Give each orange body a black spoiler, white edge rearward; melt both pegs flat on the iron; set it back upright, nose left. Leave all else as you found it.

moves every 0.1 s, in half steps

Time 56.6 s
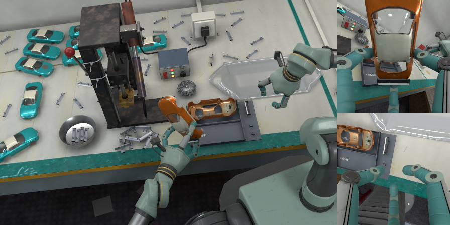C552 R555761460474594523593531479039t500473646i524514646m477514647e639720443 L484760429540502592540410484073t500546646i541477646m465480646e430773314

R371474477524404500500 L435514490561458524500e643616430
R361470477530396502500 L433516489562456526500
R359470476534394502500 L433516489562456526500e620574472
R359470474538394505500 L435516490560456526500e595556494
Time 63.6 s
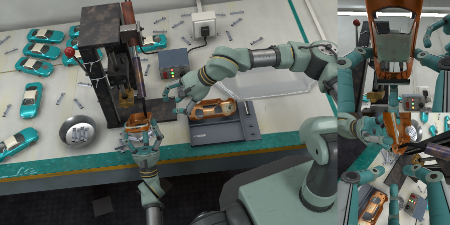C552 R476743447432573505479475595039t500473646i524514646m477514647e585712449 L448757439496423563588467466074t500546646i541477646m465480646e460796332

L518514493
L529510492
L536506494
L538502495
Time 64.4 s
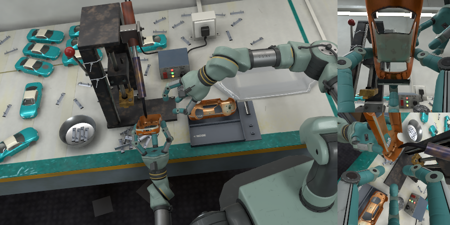C552 R476743447432573505479475595039t500473646i524514646m477514647e585712449 L456758438496423563588467466074t500546646i541477646m465480646e465799331

hold
L502500500
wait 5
L502498498
hold
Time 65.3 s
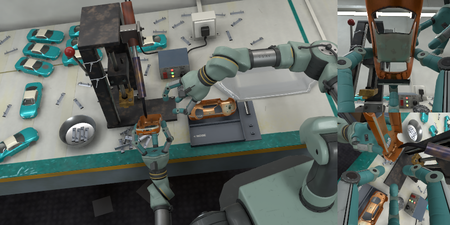C552 R476743447432573505479475595039t500473646i524514646m477514647e585712449 L456758438496423563588467466074t500546646i541477646m465480646e465799331

hold
L502500500
hold
Lt501481496i478522492m511508497
L502500500500502500500
L504496504
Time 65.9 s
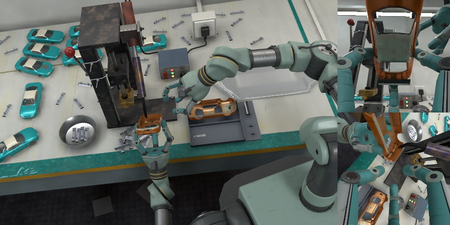C552 R476743447432573505479475595039t500473646i524514646m477514647e585712449 L456758438496423563588467465074t500546646i541477646m465480646e465799331

L505494508
L505490510
L504488506
L502486502e486494505
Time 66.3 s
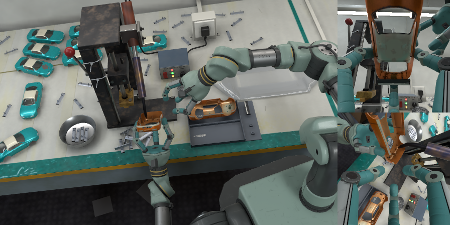C552 R476743447432573505479475595039t500473646i524514646m477514647e585712449 L457757440496423563588467465074t500547646i541478646m465480646e465798333

L500486500e482492503
L500488500
L502490498
L502490498
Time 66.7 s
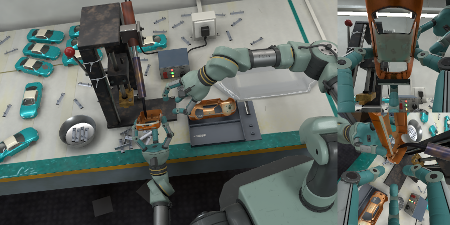C552 R476743447432573505479475595039t500473646i524514646m477514647e585712449 L457755440496423563588467465074t500547646i541478646m465480646e462797333

hold
hold
hold
hold
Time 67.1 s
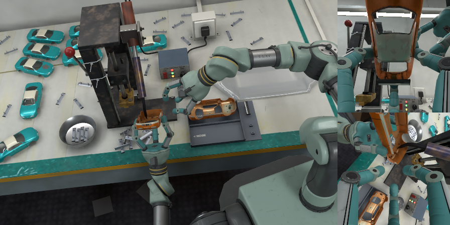C552 R476743447432573505479475595039t500473646i524514646m477514647e585712449 L457754440496423563588467465074t500547646i541478646m464480646e462797332

hold
hold
hold
hold
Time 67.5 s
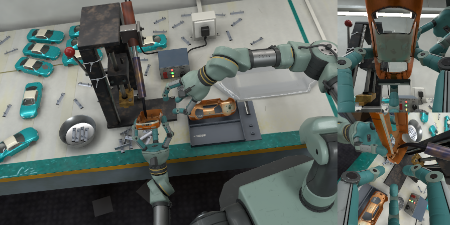C552 R476743447432573505479475595039t500473646i524514646m477514647e585712449 L457754440496423563588467465074t500547646i541478646m464480646e462797332

hold
hold
hold
hold
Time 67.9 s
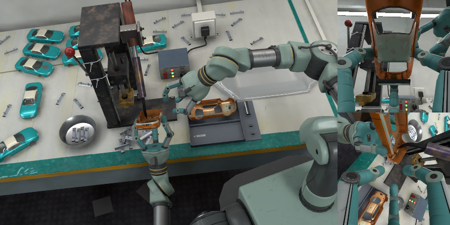C552 R476743447432573505479475595039t500473646i524514646m477514647e585712449 L457754440496423563588467465074t500547646i541478646m464480646e462797332

hold
hold
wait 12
L500500498
L500504498
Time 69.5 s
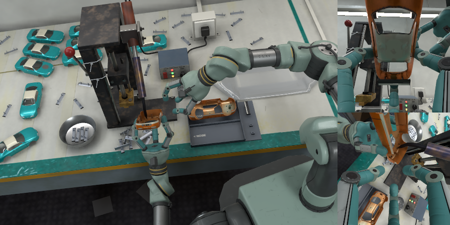C552 R476743447432573505479475595039t500473646i524514646m477514647e585712449 L457754440496423563588467465074t500547646i541478646m464480646e462797332

L500510498
L502516500
L502520498
L503520492
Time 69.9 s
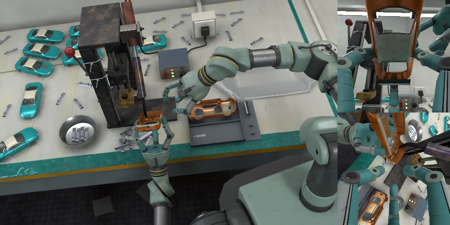C552 R476743447432573505479475595039t500473646i524514646m477514647e585712449 L457757440496423563588467465074t500547646i541478646m464480646e463797332

L501522486
L501520482
L502520476
L504520466
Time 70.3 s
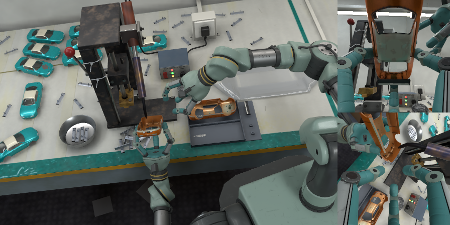C552 R476743447432573505479475595039t500473646i524514646m477514647e585712449 L457760437496423563588467465074t500547646i541478646m464480646e463798330

L505520454502502502500
L508514444502504504500
L510506449501508510500
L517498459499516518500
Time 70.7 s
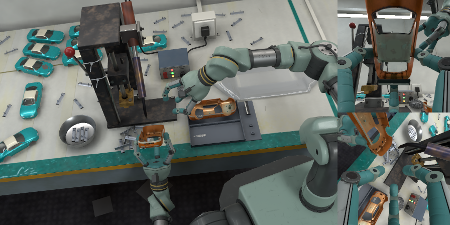C552 R476743447432573505479475595039t500473646i524514646m477514647e585712449 L458762429500422563588470463074t500547646i541478646m464480646e462798323

L522492473498522528500
L525488482498528534500
L525488488498528534500
L523490492498524528500
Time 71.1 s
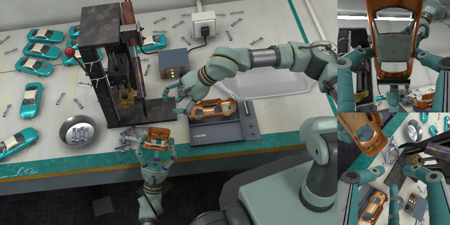C552 R476743447432573505479475595039t500473646i524514646m477514647e585712449 L462761426523425562585485450074t500547646i541478646m464480646e451791320

L516494495499516520500
L510496497
hold
hold
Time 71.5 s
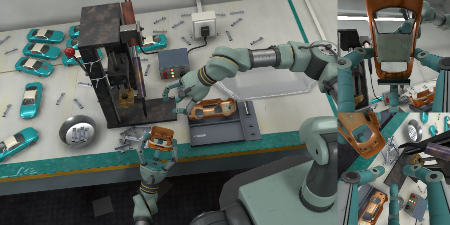C552 R476743447432573505479475595039t500473646i524514646m477514647e585712449 L464760425531427561583490446074t500547646i541478646m464480646e446788321

hold
R520506503500500496500
R544510507502502494500 L504500498496502498500
R583518516503504490500 L510498501488504495500
R617524522505504486500e594498510 L520498501477510490500e491494487
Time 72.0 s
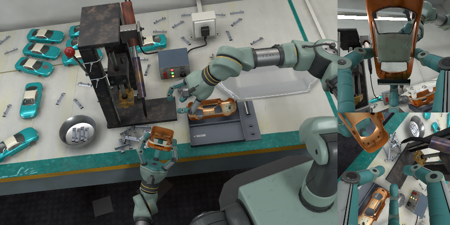C552 R481745448434575506479474594039t500473646i524514646m477514647e590711450 L464760425531428562583488445074t500547646i541478646m464480646e446788320

R642530528505506482500 L532496502461516485500e471474462
R654532529505506480500 L542496503447520480500e461464453
R658534529505506480500 L548494501437524478500
R658532529505506480500 L552494502434526475500
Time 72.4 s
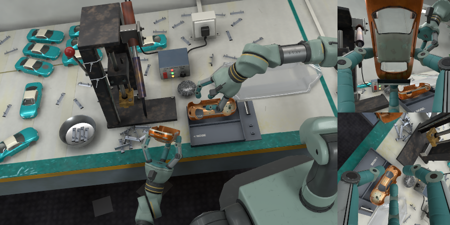C552 R505750453442581511480474594039t500473646i524514646m477514647e609711450 L470759427531442576575466443074t500547646i541478646m464480646e440783313

R658534531503506480500 L554494504432528473500
R658534531503506478500t500496500i504502500m496502500 L554494506432528473500
R658536531503506478500t500487500i511507500m488507500 L554494506432526473500
R656534529505506478500t500480500i518511500m482510500 L552494506432526475500
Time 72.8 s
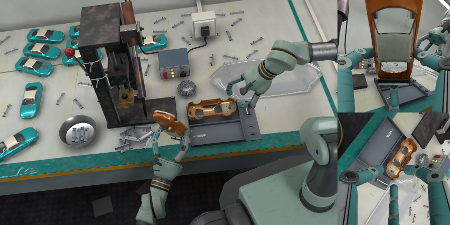C552 R532755459452587514480473594048t500468647i528516647m473516647e630710446 L478759428537469588559435452074t500547646i541478646m464480646e435777310

R644532528505506482500t500481500i517510500m483510500 L552494506432528475500
R627526523503504484500 L552494506432528475500t501480496m512507497e481488539
R591520516503502488500m494503500 L552494508432528473500e476484557
R555512510501502492500 L550494507432526473500e473478570
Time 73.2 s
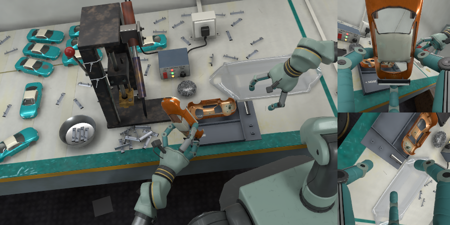C552 R554760463461590518480473594085t500449647i544525647m457525647e646709440 L487759429548497588542413474074t500547646i541478646m464480646e432775314

R526506504 L549494509432526473500
L549496509432526475500t501479496i479522493
L549496509433522477500
L547500511433514479500
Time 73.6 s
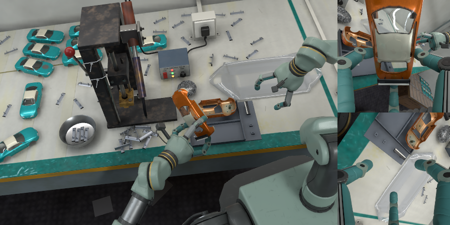C552 R557761464462591518480473594086t500449647i544526647m456525647e648709438 L496759431562521576526404506074t500546646i541478646m465480646e428771329

L545506515437498484500
L543512519438480492500
L540516525442464500500
L538518527441454506500t501478495
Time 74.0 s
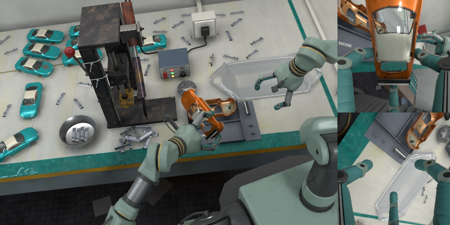C552 R557761464462591518481473594086t500449647i544526647m456525647e648709439 L503761434560543568518410541074t500546646i541478646m465480646e429769346

L538520529443448508500
L538520529443446508500
L538520531443448508500e542424651
L536522531443448508500e538396647
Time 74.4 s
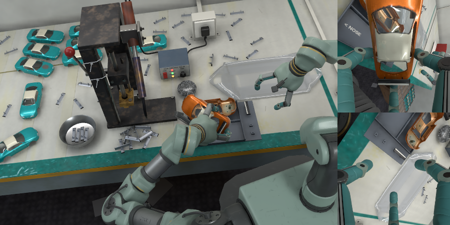C552 R557761464462591518481473594086t500449647i544526647m456525647e648709439 L509765439538567564504429571074t500546646i541477646m465480646e436763369

L536522531443448510500e539378639
R500502498 L536522531443448510500e549372630
L536522531441448510500e560376616
L536522533441448510500t501479495e569380603
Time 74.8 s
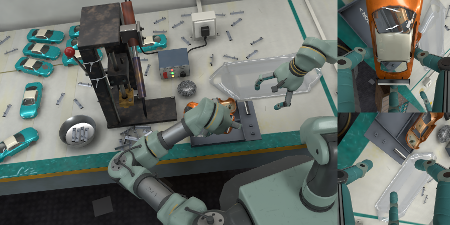C552 R557761464462591518481473594086t500449647i544526647m456525647e648709439 L514769444518587547483456588074t500546646i541478646m465480646e444743391

L536522533443448510500e578390589
L534522534443448508500e585412576
L532526532447452508500t501480496i478522492m511507498e592440564
L530530530451456507500
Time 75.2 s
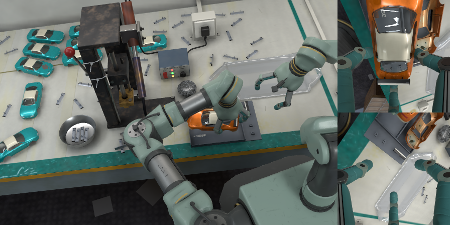C552 R557761464462591518481473594086t500449647i544526647m456525647e648709439 L519773449503598519458484589074t500547646i542478646m465480646e457728405

L525540522462466505500
L517548515474476504500
L508548505486486503500
L502540500
